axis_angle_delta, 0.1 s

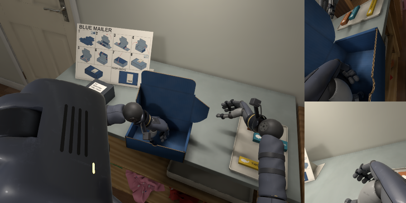R 675 -203 943, 10 84 -54, 99 -12 -1, 52, tips 16 13 124, 21 80 125, 4 81 125, -12 81 122, -27 83 109. L 517 12 817, -1 2 -100, -69 72 2, 27, tips 15 -25 124, 21 -66 124, 4 -67 124, -12 -69 122, -28 -72 109. Base. Camera -27 -184 1601, 67 28 -69, 40 -92 1

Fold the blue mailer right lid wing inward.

right position: 0.2 0.1 -0.1; rotation: -0.53 -0.41 0.75 0.2; gripper: 5.2; thumb: 0.0 0.0 0.0; index: 0.0 0.1 0.0; middle: 0.0 -0.1 0.0; ring: 0.0 0.0 0.0; little: 0.0 0.0 0.0
left position: -0.2 0.3 -1.4; rotation: 0.59 0.80 0.09 1.2; gripper: 3.2; thumb: 0.0 0.1 0.0; index: 0.1 -0.7 0.2; middle: 0.0 -0.3 0.1; ring: 0.0 -0.1 0.0; little: 0.0 0.1 0.0
